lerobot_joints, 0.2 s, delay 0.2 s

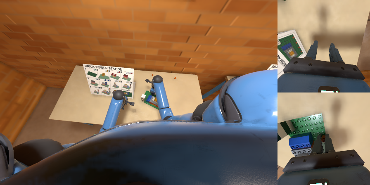R joints 3 0 99 0 -99 128, 438 -234 772, 0 0 -100, 76 -66 0, 14. L joints -29 -5 111 0 -106 78, 359 60 807, 0 0 -100, -76 66 0, 40. Torso joints 678. Base. Camera 90 -13 1582, 42 -9 -90, -22 -98 0
{"right_j1.pos": 3.1, "right_j2.pos": 0.3, "right_j3.pos": 99.1, "right_j4.pos": 0.3, "right_j5.pos": -99.4, "right_j6.pos": 127.9, "right_grip.pos": 15, "left_j1.pos": -29.4, "left_j2.pos": -5.3, "left_j3.pos": 111.4, "left_j4.pos": -0.2, "left_j5.pos": -106.0, "left_j6.pos": 78.4, "left_grip.pos": 43, "t1.pos": 677.9, "forward.pos": 0.0, "left.pos": 0.0, "turn_left.pos": 0.0}

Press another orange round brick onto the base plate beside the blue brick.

{"right_j1.pos": 3.0, "right_j2.pos": 0.5, "right_j3.pos": 98.5, "right_j4.pos": 0.3, "right_j5.pos": -98.9, "right_j6.pos": 128.0, "right_grip.pos": 0, "left_j1.pos": -29.4, "left_j2.pos": -5.3, "left_j3.pos": 111.4, "left_j4.pos": -0.2, "left_j5.pos": -106.0, "left_j6.pos": 78.3, "left_grip.pos": 43, "t1.pos": 677.9, "forward.pos": 0.1, "left.pos": 0.1, "turn_left.pos": 0.0}
